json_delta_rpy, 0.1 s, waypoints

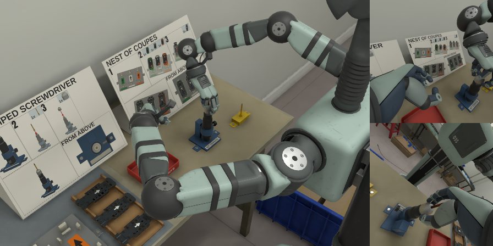R 479 4 158, 0 0 -100, -98 21 0, 31, tips 13 19 104, 20 63 105, 5 62 106, -9 36 47. L 507 176 208, -12 -70 -70, -99 17 1, 7, tips 14 -25 91, 15 -54 92, 5 -36 62, -8 -34 56. Base. Camera -213 866 1114, 50 -54 -68, -73 -68 1

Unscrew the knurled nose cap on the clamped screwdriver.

{"right": {"position": {"x": -0.3, "y": 0.3, "z": 0.9}, "rotation": {"roll": 0.1, "pitch": 0.0, "yaw": -38.7}, "grip": 0.41, "thumb": {"thumb_x": 0.0, "thumb_y": -1.8, "thumb_z": 0.0}, "index": {"index_x": 0.0, "index_y": 0.4, "index_z": 0.0}, "middle": {"middle_x": 0.0, "middle_y": 0.3, "middle_z": 0.0}, "ring": {"ring_x": 0.0, "ring_y": -2.2, "ring_z": 5.3}}, "left": {"position": {"x": -0.3, "y": -0.2, "z": 0.2}, "grip": 0.10, "index": {"index_x": -0.2, "index_y": 0.7, "index_z": 0.0}, "middle": {"middle_x": 0.9, "middle_y": 0.2, "middle_z": -0.1}, "ring": {"ring_x": 0.0, "ring_y": 0.0, "ring_z": 0.1}}, "base": {"forward": -0.4, "left": 0.4, "turn_left": 0.0}}
